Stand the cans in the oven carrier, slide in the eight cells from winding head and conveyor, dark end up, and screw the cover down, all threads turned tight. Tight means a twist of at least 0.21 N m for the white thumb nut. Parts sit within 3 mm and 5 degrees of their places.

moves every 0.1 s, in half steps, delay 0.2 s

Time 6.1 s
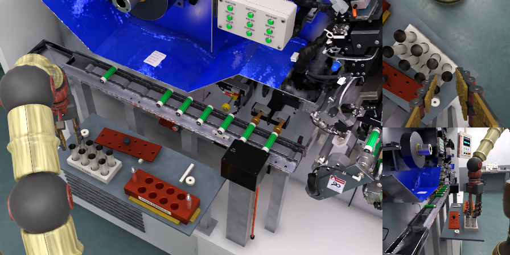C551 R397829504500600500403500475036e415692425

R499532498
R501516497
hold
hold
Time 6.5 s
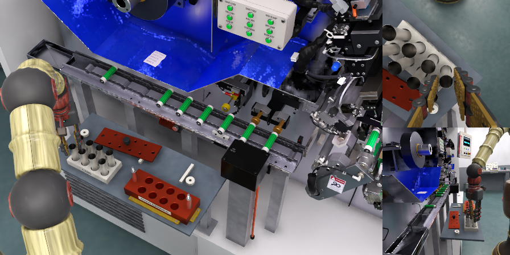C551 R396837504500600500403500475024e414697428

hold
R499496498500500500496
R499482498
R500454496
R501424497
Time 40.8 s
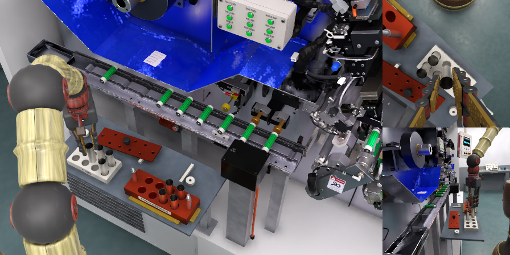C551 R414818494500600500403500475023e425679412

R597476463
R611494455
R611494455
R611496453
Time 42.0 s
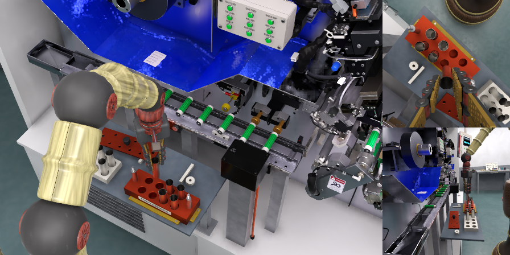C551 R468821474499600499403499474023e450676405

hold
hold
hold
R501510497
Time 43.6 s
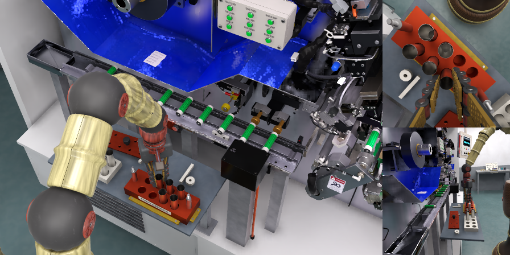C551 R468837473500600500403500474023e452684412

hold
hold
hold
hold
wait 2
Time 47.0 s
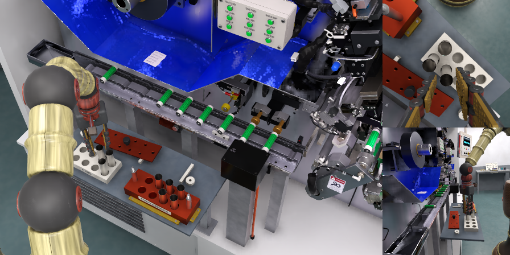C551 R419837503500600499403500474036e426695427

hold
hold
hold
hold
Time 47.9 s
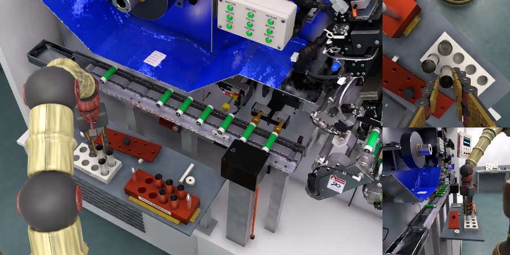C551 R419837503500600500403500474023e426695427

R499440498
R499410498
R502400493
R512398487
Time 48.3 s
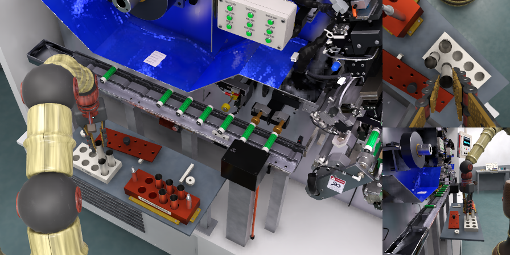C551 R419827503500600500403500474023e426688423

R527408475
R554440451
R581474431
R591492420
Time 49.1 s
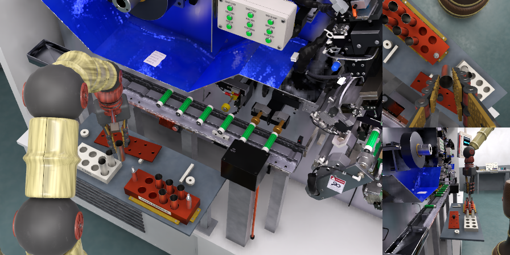C551 R445808481500600501403500474023e439670401

R583516425
R558548446
R532576471499500498500
R511580489
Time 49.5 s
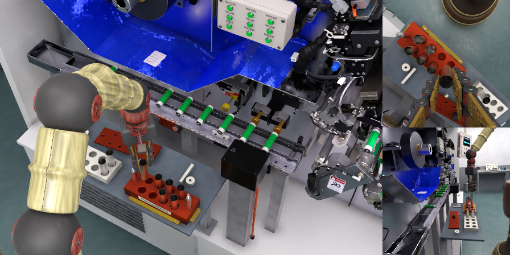C551 R461813466499600500403499474023e446668395

R502562495
R499530496
hold
R500494496
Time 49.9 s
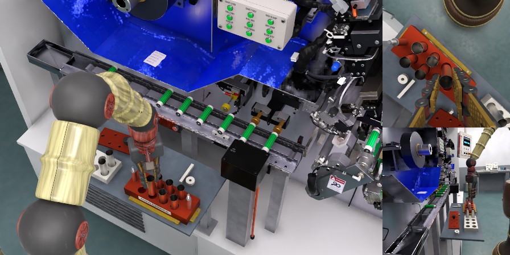C551 R463828465500600499403500474023e448675403

hold
R500500500
R500510500
R500520500
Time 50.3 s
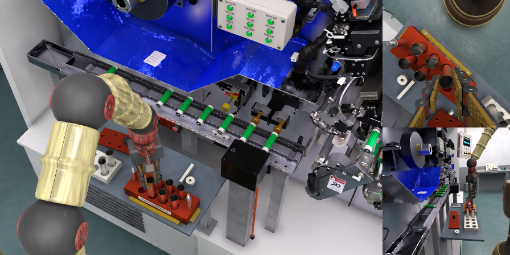C551 R463827465500600500403500474023e448675403

R501526497
R500526496
R500526496
R499524496
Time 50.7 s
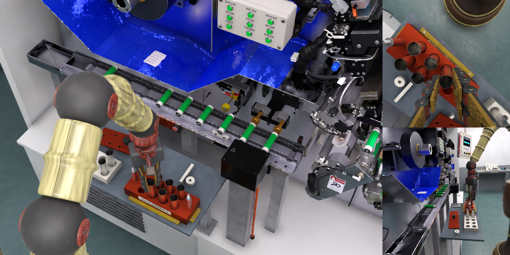C551 R463833465500600500403500474023e449678406

R499514496
hold
hold
hold
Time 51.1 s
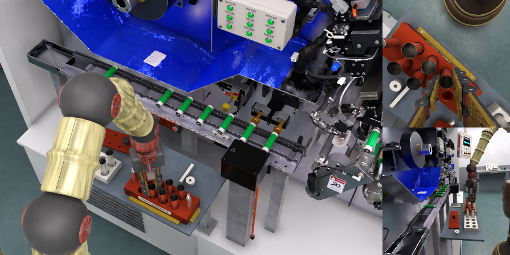C551 R463837465500600500403500474023e449681408

hold
R501496497500500500513
hold
R499496498
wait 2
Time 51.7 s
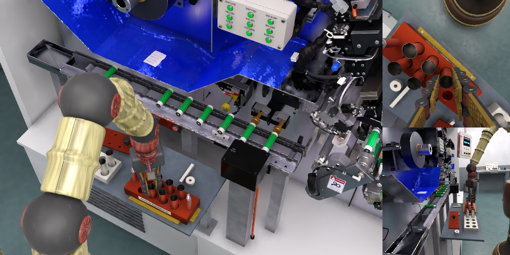C551 R463837465500600500403500474024e449681408

hold
R501482497
R501454497
R485432506
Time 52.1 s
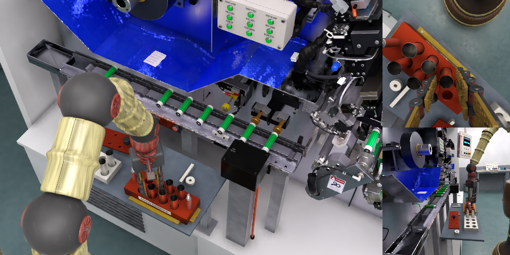C551 R463837465500600500403500474036e449680407

R458430520
R431448537
R412474551
R404494556
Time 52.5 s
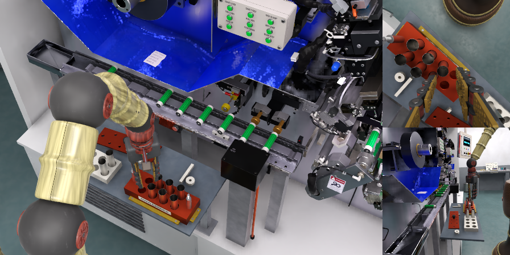C551 R457824468501600500403501474036e443674403

R403498559
R401500555
R402506552
R421518541
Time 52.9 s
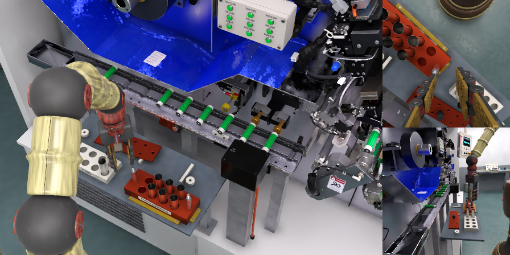C551 R436822481501600499403501474036e433677410

R455534523
R483534506
R497516499
R499500498
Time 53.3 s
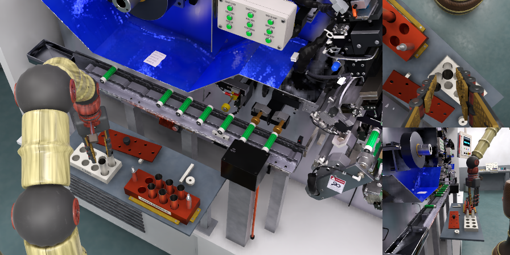C551 R422828489501600499403501474036e428684416

hold
hold
R501514497
R502530499500502500484
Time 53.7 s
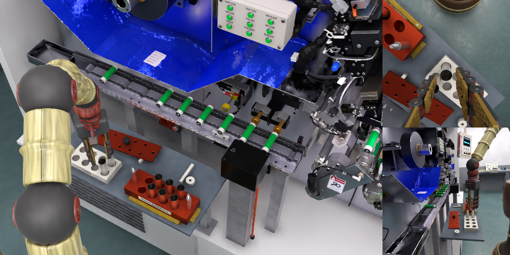C551 R422829489500600500403500474036e428684417

R501536497
R501530497
R500516496
hold
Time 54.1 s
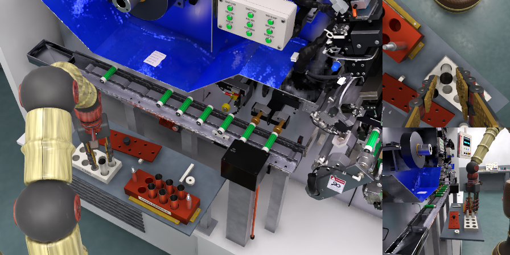C551 R422836489500600499403500475034e428688420

hold
hold
R501496497500500500496
hold
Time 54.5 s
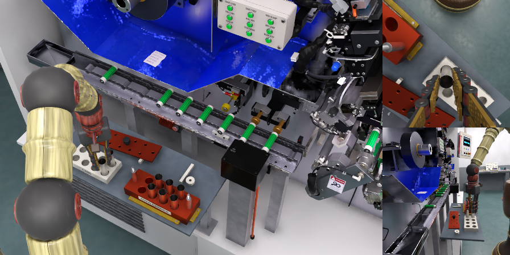C551 R422837489500600500403500475023e428689420

hold
hold
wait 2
R499466498
R499434498
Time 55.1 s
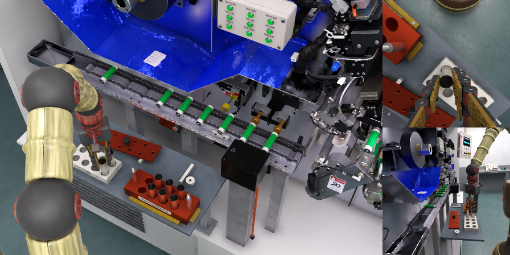C551 R422837489500600500403500475023e428689420

R499404498
R503394497
R524398491500500500500
R551414483
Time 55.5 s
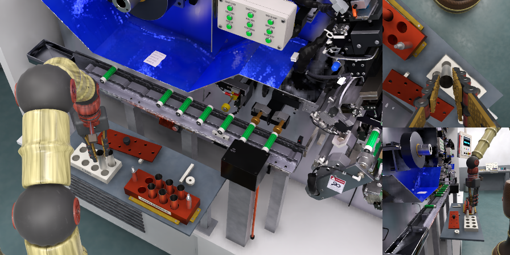C551 R423820489500600500403500475023e428679412

R587448475
R612480468
R623500464
R617510464
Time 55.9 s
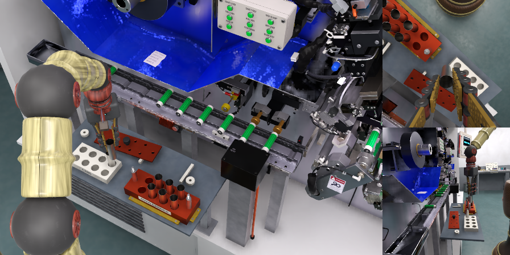C551 R440808484499600500403500475023e436671403

R585544472
R550578481
R520586490
R505568496
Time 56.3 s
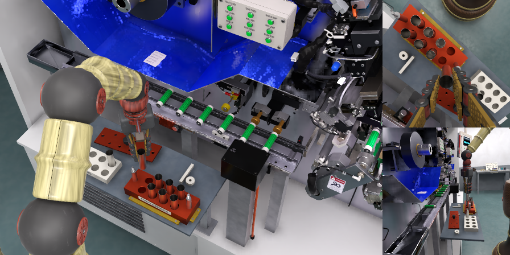C551 R458817479499600500403499475023e445675405

R500536496
hold
hold
hold
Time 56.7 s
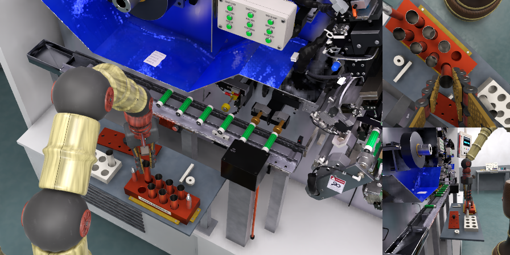C551 R459827479500600500403500475023e446679410

R502510499
R502522499
R501528497
R501528497
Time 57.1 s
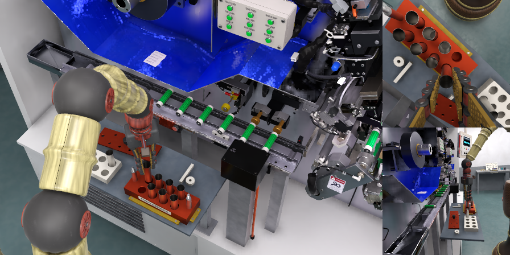C551 R459830479500600500403500475023e447681411

R500528496
R500524496
R499514496
hold
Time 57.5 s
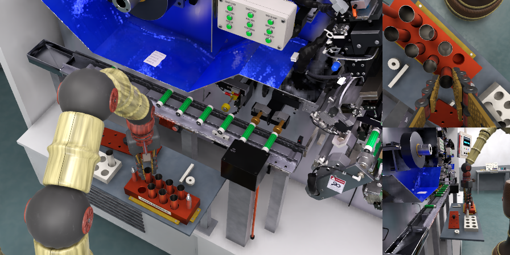C551 R460836479500600500403500475023e447685415

hold
hold
hold
R501496497500500500513
hold
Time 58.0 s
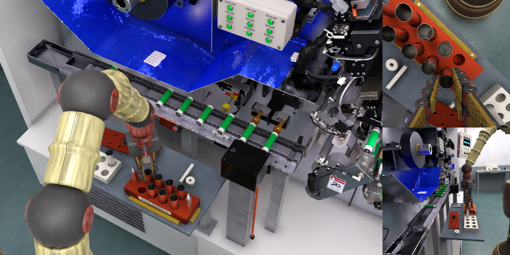C551 R459837479500600500403500475023e447685415

hold
hold
hold
hold
R499492498
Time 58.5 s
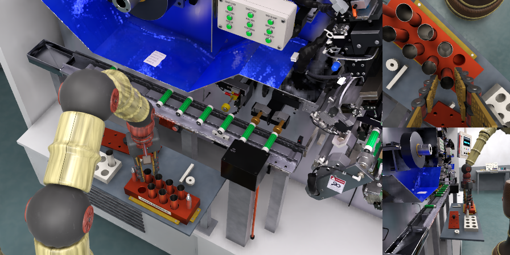C551 R460837479500600500403500475036e447685415

R499464498
R494436500
R469426514
R439436532
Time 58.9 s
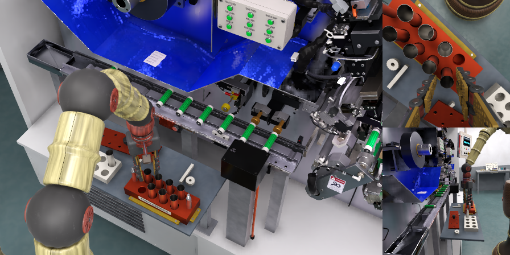C551 R460832479500600500403500475036e446681411

R415462552
R403488559
R399502560
R404508556
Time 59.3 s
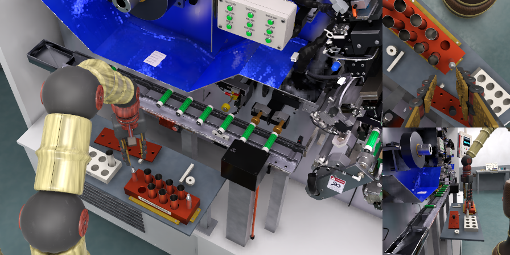C551 R445822487501600500403501475036e438680413

R434524536
R467538515
R490528502
hold
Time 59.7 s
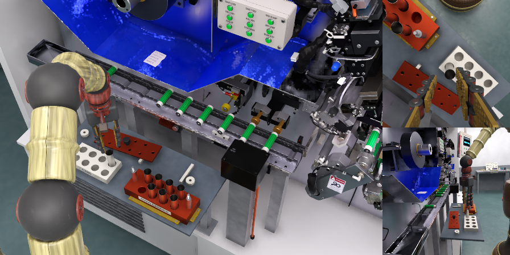C551 R428826498501600499403501475036e430687421

hold
hold
R500514496
R503532497500498500484
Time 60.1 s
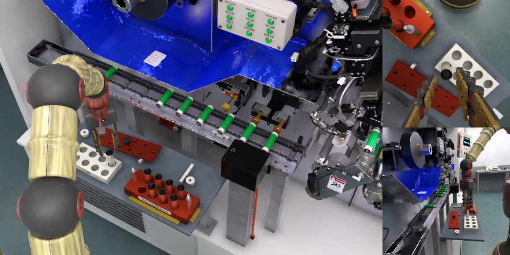C551 R427829498500600500403500475036e430687421

R503538497
R501530497
R500514496
hold
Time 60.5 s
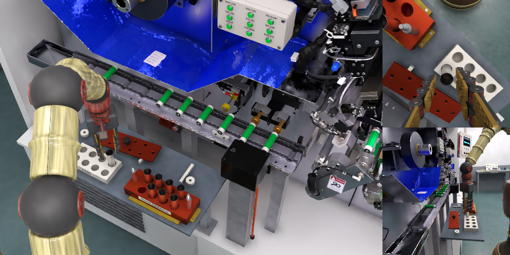C551 R428836498500600499403500474036e430692424

hold
hold
hold
R499498498
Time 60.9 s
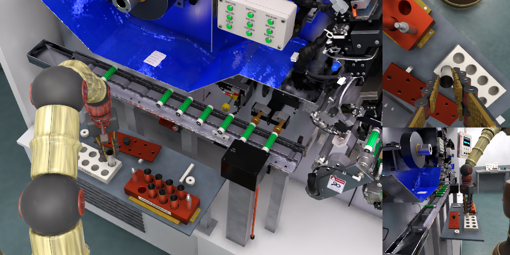C551 R428837498500600500403500474023e430692424

R499498496500500500496
hold
hold
hold
R501468497
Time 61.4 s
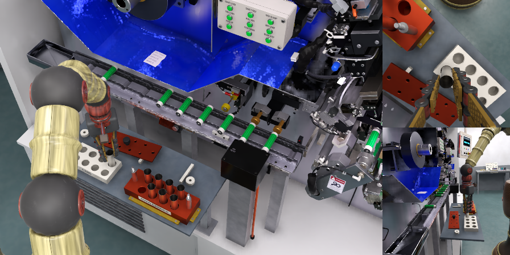C551 R427837498500600500403500474023e430692424

R501434497
R500404500
R502392495
R517396478
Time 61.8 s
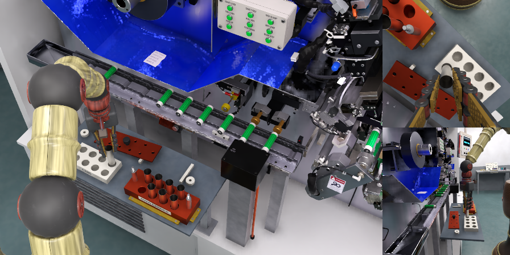C551 R428826498500600500403500474023e431685419

R538414460
R563448435
R581478415
R588498406
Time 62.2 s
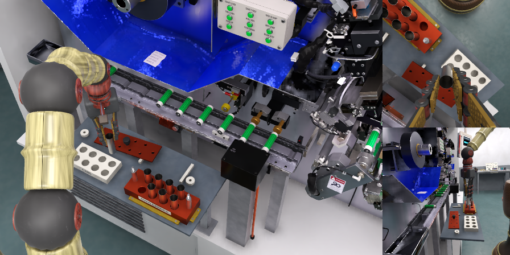C551 R435808490500600500403500474023e434673407

R583510410
R560544432
R536576459
R514584482499500498500
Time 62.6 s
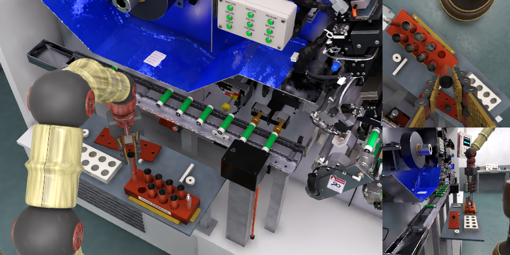C551 R452812472499600501403500474023e442669398

R504568494
R500534496
hold
hold
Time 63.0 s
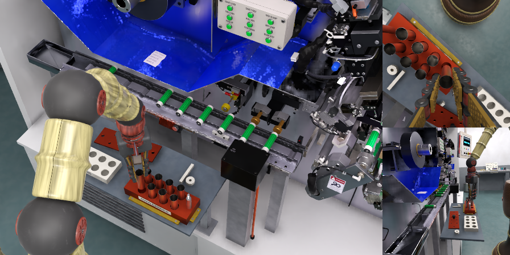C551 R454828470500600499403500474023e444676405

R499496496
hold
hold
hold
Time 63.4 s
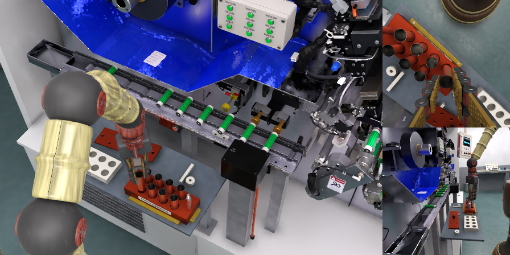C551 R454827470500600500403500474023e444676405

R499496498
hold
hold
R500508500
R500520500
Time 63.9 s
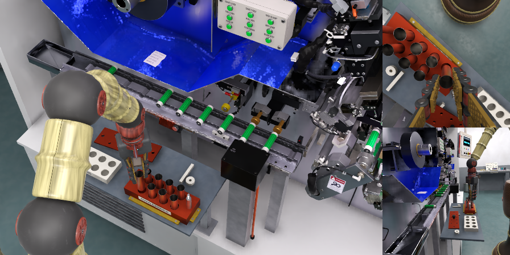C551 R454827470500600500403500474023e444676405

R501528497
R501530497
R500530496
R499524496
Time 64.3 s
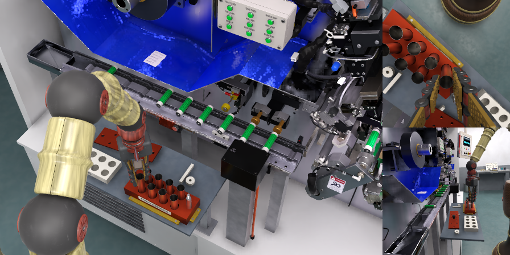C551 R454833470500600500403500474023e444680409

R499514496
hold
hold
R501496497
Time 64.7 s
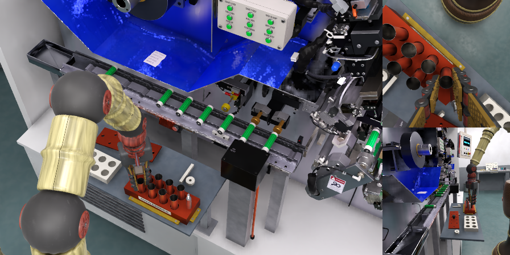C551 R454837470500600500403500474023e445682411

hold
R501494497
hold
hold
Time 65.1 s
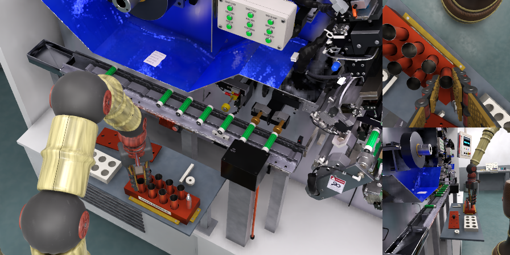C551 R454837470500600500403500474023e445682411

R500496496
hold
hold
R499496498500500500513
hold
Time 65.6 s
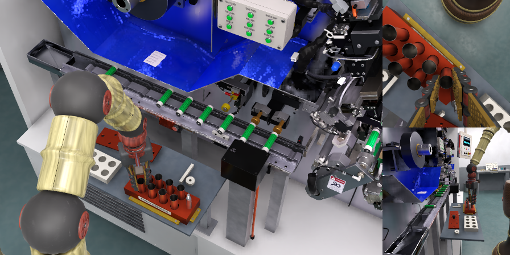C551 R455837470500600500403500474023e445682410

hold
hold
hold
hold
hold
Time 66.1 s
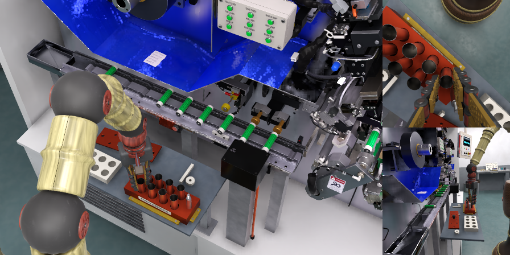C551 R454837470500600500403500474031e445682410

hold
R503480497500502500492
R506448498502506499500
R522420496504510500500
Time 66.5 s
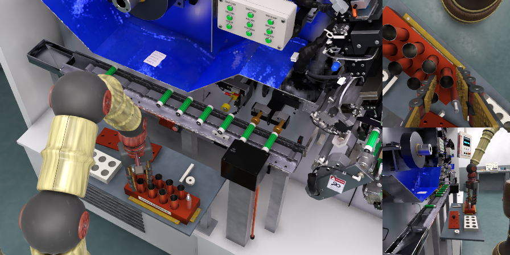C551 R455836470500600500403500475036e445681410

R550408491506514500500
R577412490506514500500
R593420490504514499500
R601428489504514499500
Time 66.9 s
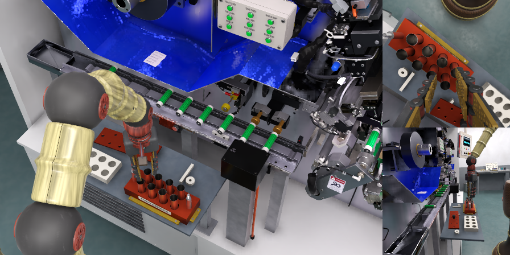C551 R465818469500600505401501484029e448671397

R603428490504514499500
R602428487504514499500
R602428487504516499500
R602428487505516496500
